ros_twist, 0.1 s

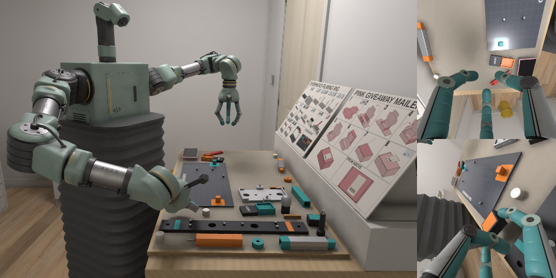R 467 -140 70, -32 80 -51, 18 -48 -86, 46, tips 0 29 102, 28 16 146, -28 14 146. L 356 357 202, -1 0 -100, -54 -84 0, 36, tips 0 26 146, 22 -13 146, -23 -13 146. Base. Camera 935 -778 455, -50 83 -25, 86 52 1

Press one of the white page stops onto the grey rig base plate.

right_twist: {linear: {x: 0.000, y: 0.000, z: 0.000}, angular: {x: -0.01, y: 0.02, z: 0.00}}
right_gripper: {position: 0.030}
right_thumb: {thumb_x: 0.000, thumb_y: 0.000, thumb_z: 0.000}
right_index: {index_x: 0.000, index_y: 0.000, index_z: 0.000}
right_middle: {middle_x: 0.000, middle_y: 0.000, middle_z: 0.000}
left_twist: {linear: {x: 0.000, y: 0.000, z: 0.000}, angular: {x: 0.00, y: 0.00, z: 0.00}}
left_gripper: {position: 0.036}
left_thumb: {thumb_x: 0.000, thumb_y: 0.000, thumb_z: 0.000}
left_index: {index_x: 0.000, index_y: 0.000, index_z: 0.000}
left_middle: {middle_x: 0.000, middle_y: 0.000, middle_z: 0.000}
cmd_vel: {linear: {x: 0.000, y: 0.000}, angular: {z: 0.00}}
